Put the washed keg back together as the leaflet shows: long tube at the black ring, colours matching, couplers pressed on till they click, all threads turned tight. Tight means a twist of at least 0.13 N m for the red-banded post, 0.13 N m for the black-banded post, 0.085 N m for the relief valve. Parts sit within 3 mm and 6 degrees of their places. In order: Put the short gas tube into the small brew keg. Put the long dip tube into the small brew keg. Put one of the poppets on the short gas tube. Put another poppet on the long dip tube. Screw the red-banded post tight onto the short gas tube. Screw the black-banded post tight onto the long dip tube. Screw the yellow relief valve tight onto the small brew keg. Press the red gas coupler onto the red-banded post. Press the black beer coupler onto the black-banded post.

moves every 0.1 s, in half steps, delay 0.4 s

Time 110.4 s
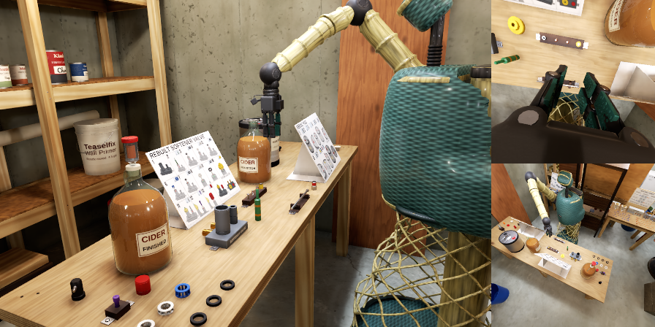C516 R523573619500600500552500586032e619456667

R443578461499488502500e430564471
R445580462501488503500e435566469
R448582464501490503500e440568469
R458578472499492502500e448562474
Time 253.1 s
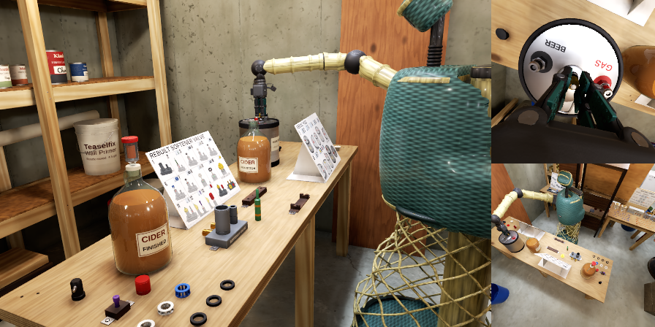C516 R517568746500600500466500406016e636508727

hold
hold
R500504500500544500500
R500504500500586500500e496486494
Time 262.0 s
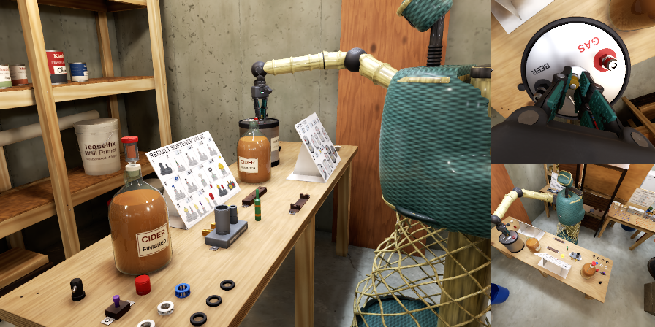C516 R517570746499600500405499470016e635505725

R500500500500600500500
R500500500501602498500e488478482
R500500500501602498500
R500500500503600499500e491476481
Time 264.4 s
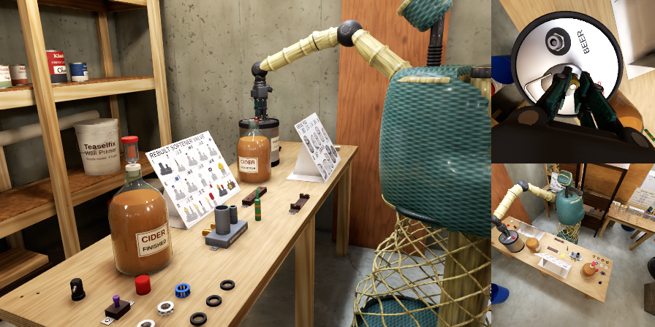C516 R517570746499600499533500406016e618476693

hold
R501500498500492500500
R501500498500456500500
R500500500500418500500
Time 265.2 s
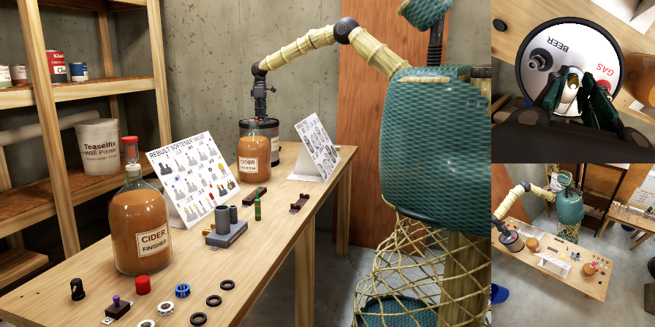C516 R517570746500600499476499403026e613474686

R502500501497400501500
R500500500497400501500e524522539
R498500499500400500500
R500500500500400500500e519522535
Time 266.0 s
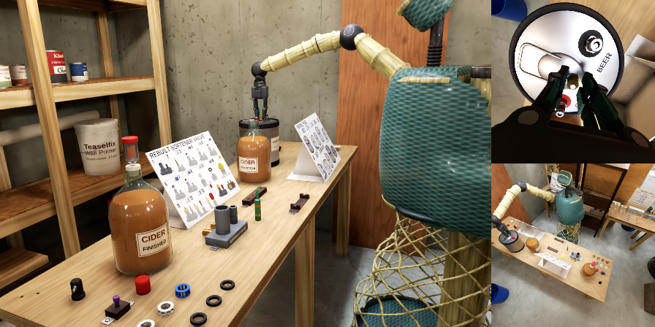C516 R517570746500600500598500481026e624480702

R500500500500400500500
R498500499499400502500e516528527
R501500498498400499500
R502502501500398500500
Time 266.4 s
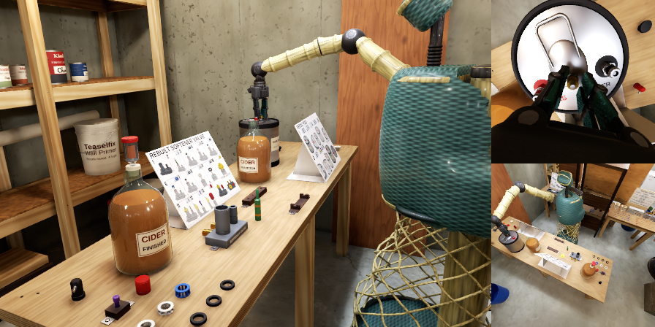C516 R517570746500600500583500556026e628485709

R500498500500398500500e514524524
R500498496500400500500
R498500499500400500500
R500502500498400499500e507528519
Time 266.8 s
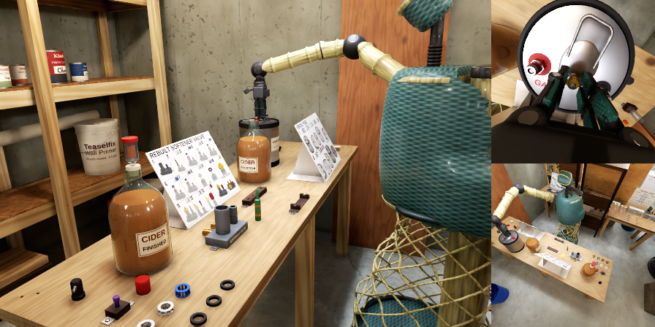C516 R517570746500600500520500598026e630491715

R499502497498400499500
R500500500500398500500
R500498500500398500500e508524517
R499498497499400502500
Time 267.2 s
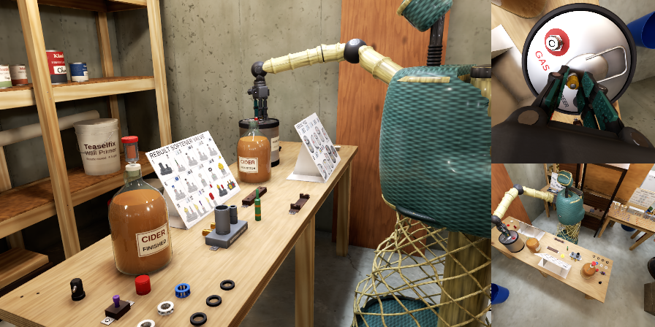C516 R517570746500600501453499588026e633496719

R500500500497400501500
R501502498498400499500e503524512
R499500497500398500500
R500500500500398500500e504522511
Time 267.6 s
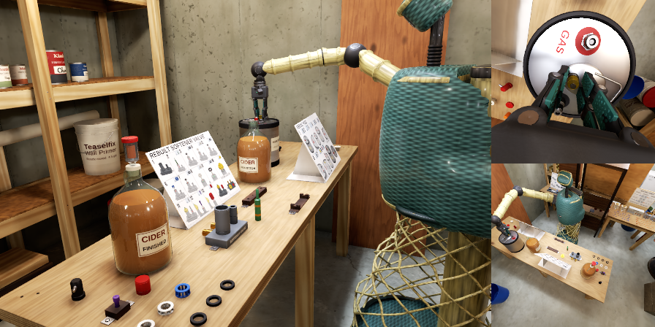C516 R517570747500600501404500530026e634501723

R500500500500400500500
R498500499500406500500e503518508
R499498497500442500500
R501500498
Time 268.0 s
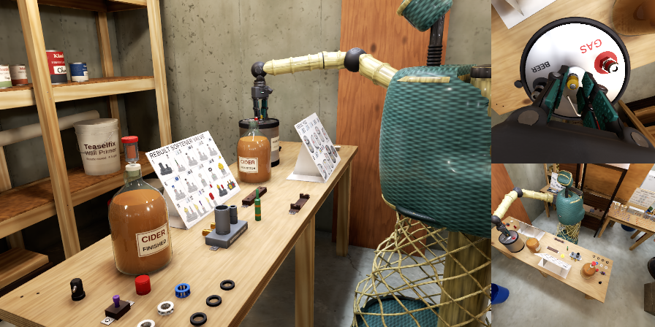C516 R517570746500600500416500445026e635506726

R500498500500498500500
hold
hold
R501500498500500500486
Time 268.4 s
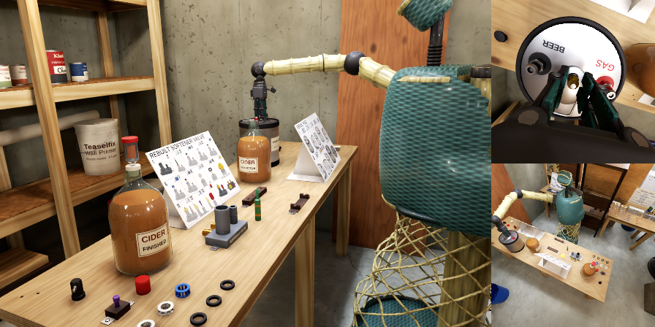C516 R517571746500600500465500406026e636510727

hold
hold
hold
R498498499500508500500
R498498499500544500495
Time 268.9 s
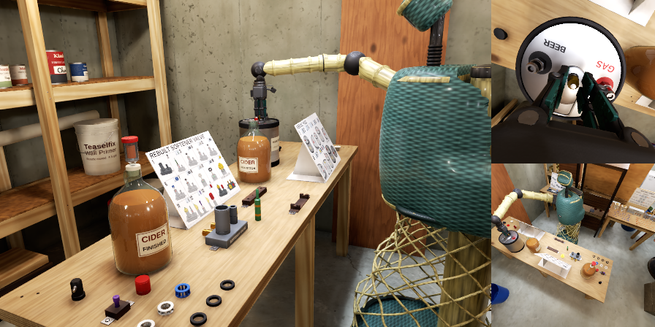C516 R517570746500600500466500406026e636510727

R498498499500582500500e501488494
R500498500502598501500
R500498500502602501500
R500498500500602500500e496480489
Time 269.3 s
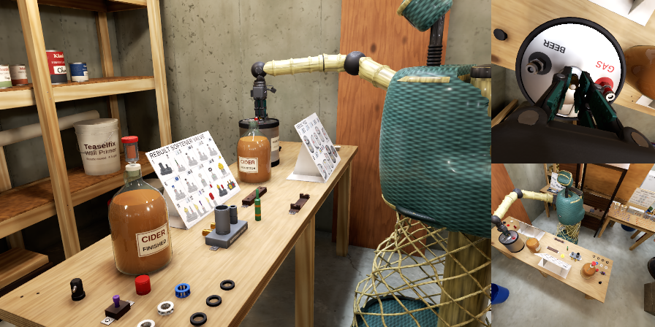C516 R517571746500600500464500407016e636510727

R498498499501602498500
R498498499503600499500e494482489
R500498500503600499500
R500498500500602500500
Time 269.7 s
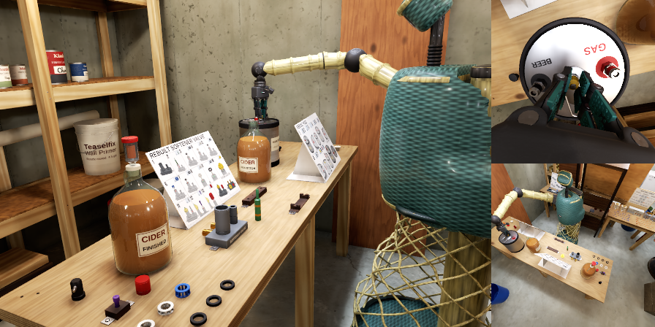C516 R517571746499600500413499452016e635505725

R500498500500602500500e494476484
R500498500503600499500
R500498500501600498500e490478483
R500498500501602498500
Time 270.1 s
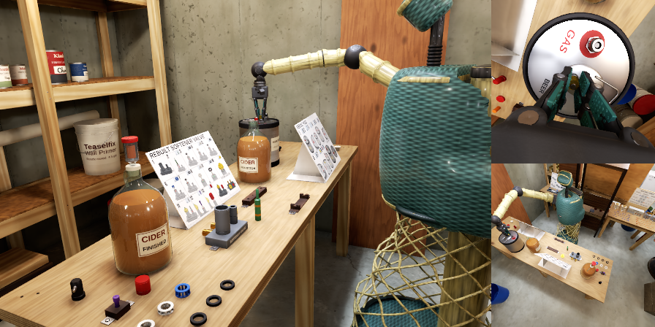C516 R517571746500600500404500527016e634501723

R500498500501602498500e489476480
R500498500501600498500
R500498500503600499500e489476480
R500498500503602499500
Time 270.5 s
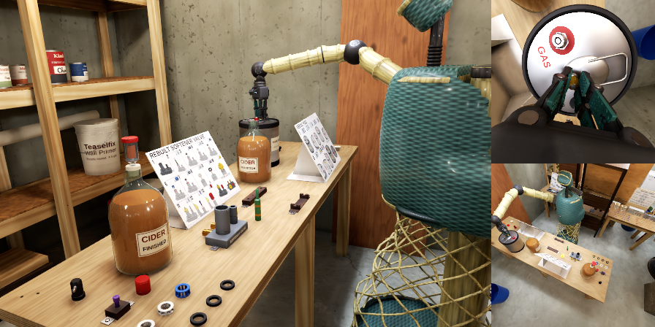C516 R517571746500600500451500587016e633496720

R500498500501602498500
R500498500501600498500e486476472
R500498500501600498500
R500498500501602498500e485476469
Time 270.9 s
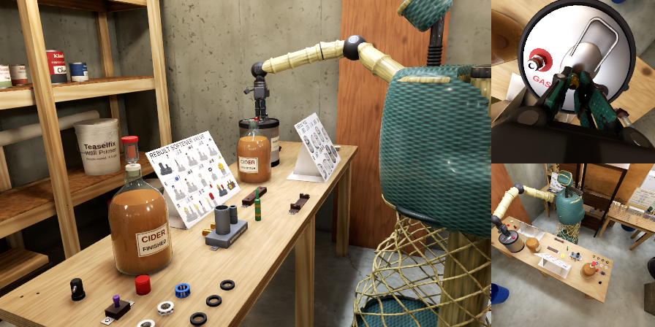C516 R517571746500600500517500599016e631491715

R500498500503602499500
R500498500503600499500e481478469
R500498500501600498500
R500498500501602498500
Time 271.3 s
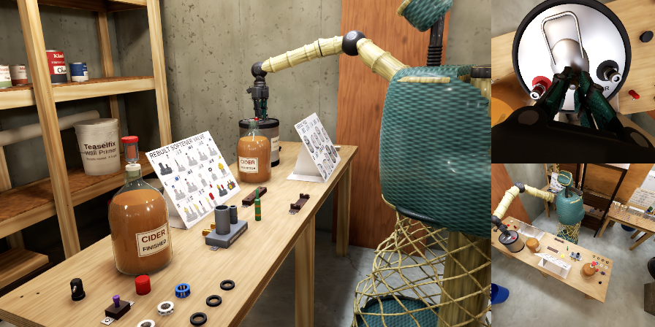C516 R517571746500600499587501550016e628486709

R500498500501602498500e477480463
R500498500501600498500
R500498500501600498500
R500498500503600499500e474484460
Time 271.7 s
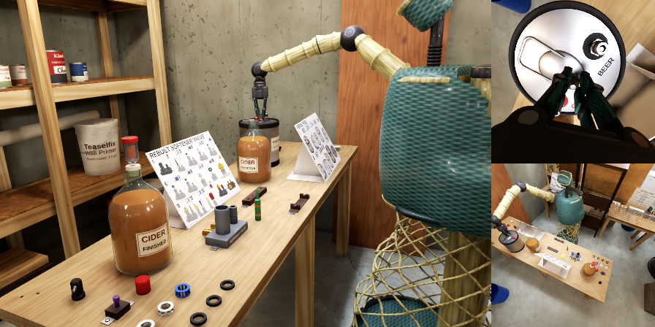C516 R517571746500600499599500484016e624481703

R500498500503600499500
R500498500501602498500
R500498500501594498510e472492461
R500498500501558498500
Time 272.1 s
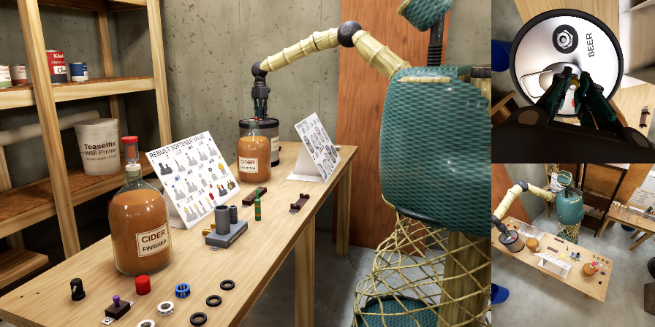C516 R517571746499600499551499414016e618476694

hold
hold
R501500498500492500500
R499500497500456500500
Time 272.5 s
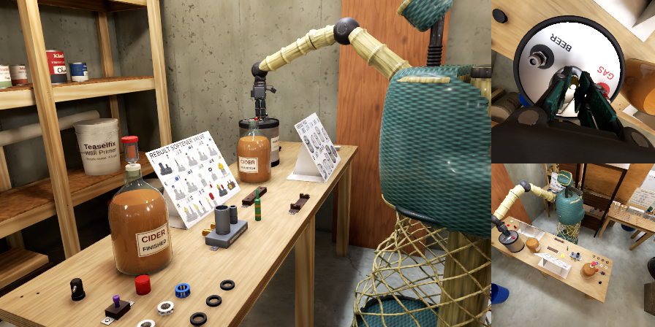C516 R517571746499600499477499403021e613474686

R500500500500416500500e524508535
R502500501500400500500
R502500501500398500500e529512542
R499498497500398500500
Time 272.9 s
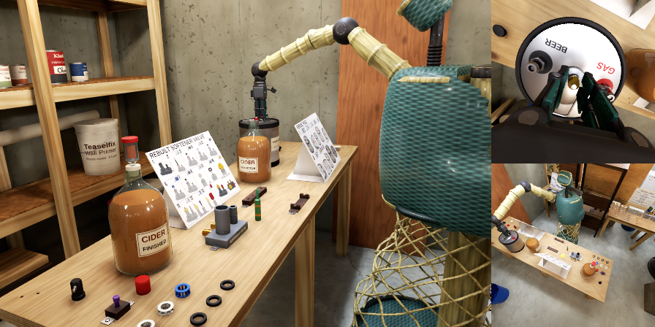C516 R517571746500600499471499404026e612474685

R498498499500398500500
R500500500497398501500e525520542
R500502500497398501500
R500502500500398500500e522524538
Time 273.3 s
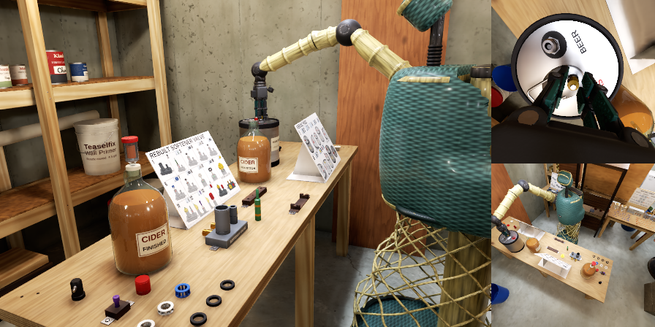C516 R517571746500600500540500409026e618476693

R499498497500398500500
R499498497500398500500
R500500500500398500500e518524532
R500500500498398499500
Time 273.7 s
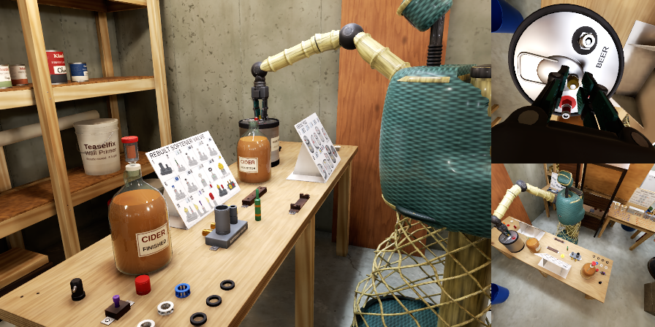C516 R517571747500600499593500464026e623480701

R500502500498398499500
R499500497500398500500e515526526
R499498497500398500500
R502500501498398499500
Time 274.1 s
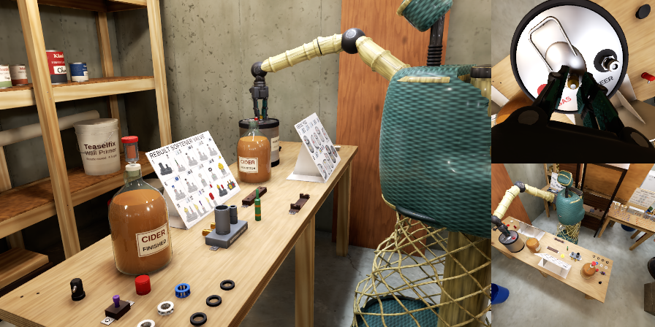C516 R517571746500600501591500542026e627485709

R500500500497396501500e514526524
R501500498499398502500
R501500498500398500500e510526522
R498500499500398500500
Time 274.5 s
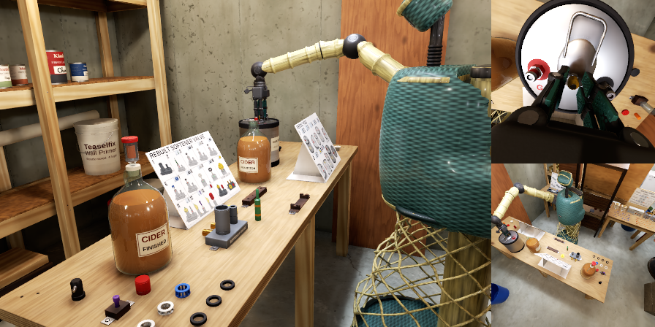C516 R517571746500600501534499594026e630490714

R498502499500398500500
R500500500500398500500e508524517
R501498498500398500500
R501500498498398499500e506526516
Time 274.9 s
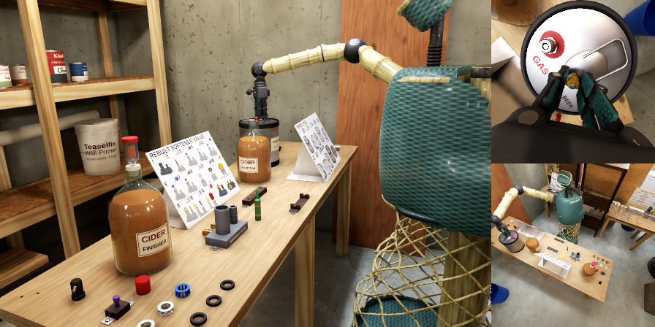C516 R517570746500600500457500590026e633496719

R499500497498396499500
R500502500500396500500
R500498500499398502500e506520511
R501498498500398500500
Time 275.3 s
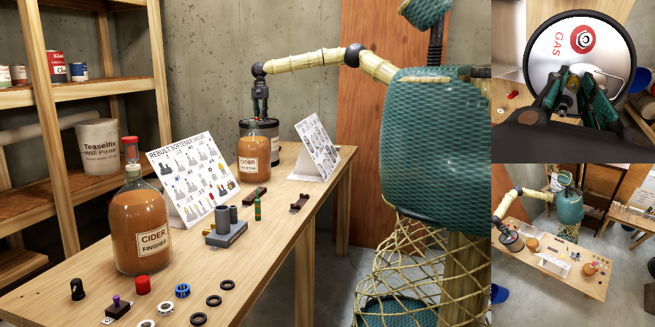C516 R517571747500600501406500533026e634501723

R498500499500406500500e502522510
R498500499500442500500
R500500500500480500500
hold
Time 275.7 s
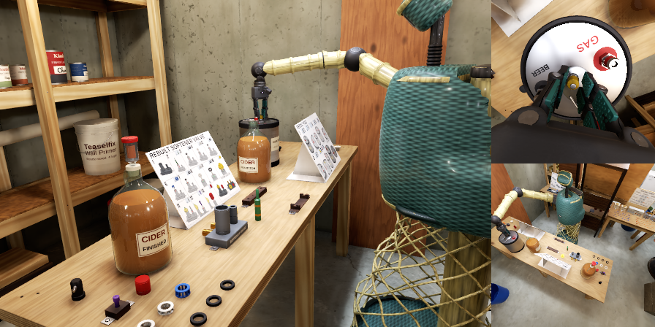C516 R517571746500600500410500456026e635506726

hold
R499500497
R500502496500500500486
hold
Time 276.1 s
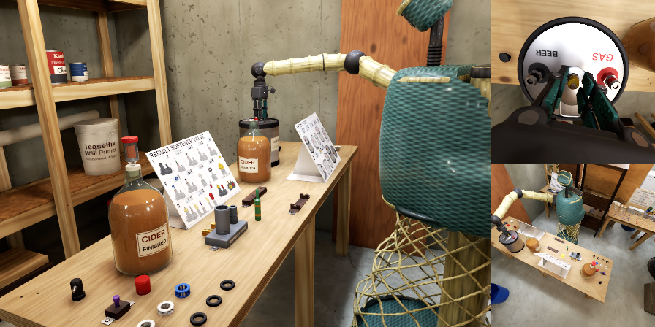C516 R517571747500600500440500420026e636509727

hold
hold
R499498497500508500500
R499498497500544500495
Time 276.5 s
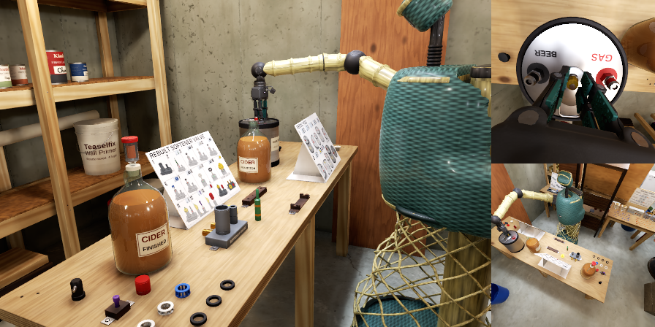C516 R517571746500600500440500420017e636509727

R499500497500580500500e498490495
R499500497500596500500
R499500497500600500500
R499500497500602500500e496480489
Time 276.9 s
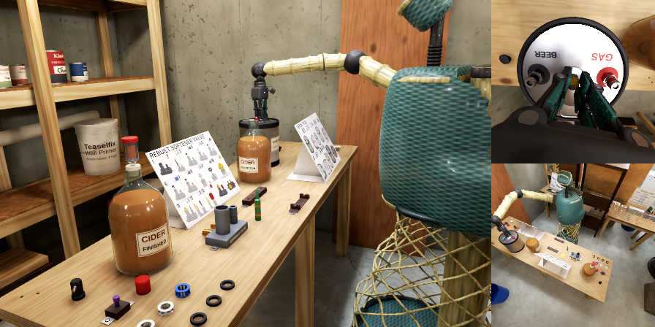C516 R517571746500600500434500425016e636508727

R499500497500604500500
R501500498500606500500
R501500498500606500500e495480487
R499500497500604500500
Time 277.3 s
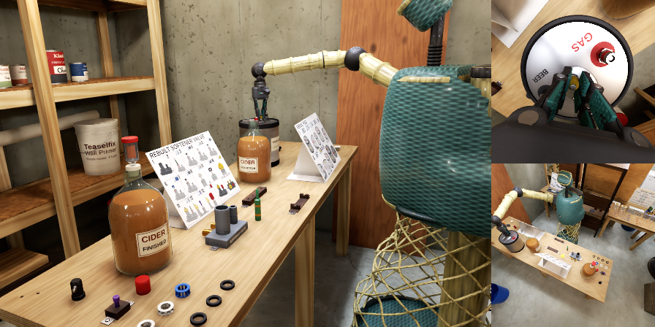C516 R517571746500600500401500489016e635504725

R499500497500604500500
R499500497500606500500e494476484
R499500497500606500500
R501500498500604500500
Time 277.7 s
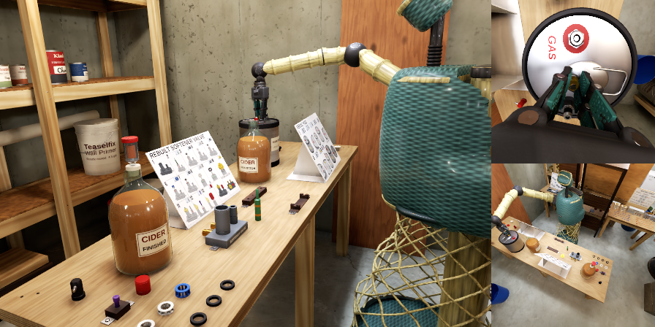C516 R517571746499600500418499557016e634500722

R501500498500604500500e489476480
R501500498500606500500
R501500498500606500500e486476476
R501500498501606498500
